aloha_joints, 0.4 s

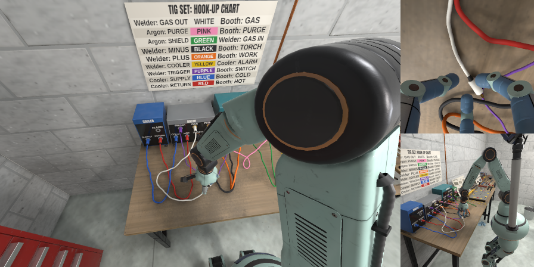R joints -23 18 129 -15 26 54, 335 132 60, 4 -5 -100, 95 -31 6, 25, tips 0 -21 147, 18 10 146, -18 10 147. Torso joints 283. Base. Head -8 46. Camera 51 199 685, 69 -10 -72, -14 -99 0
[-0.401, 0.309, 2.254, -0.259, 0.453, 0.946, 0.18, 0.000, -0.021, 0.147, 0.018, 0.010, 0.146, -0.018, 0.010, 0.147, 0.283, 0.000, 0.000, 0.000, -0.138, 0.803]

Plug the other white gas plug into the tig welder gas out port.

[-0.364, 0.397, 2.270, -0.319, 0.349, 0.976, 0.18, 0.000, -0.021, 0.147, 0.018, 0.011, 0.147, -0.018, 0.010, 0.147, 0.283, 0.000, 0.000, 0.000, -0.137, 0.803]
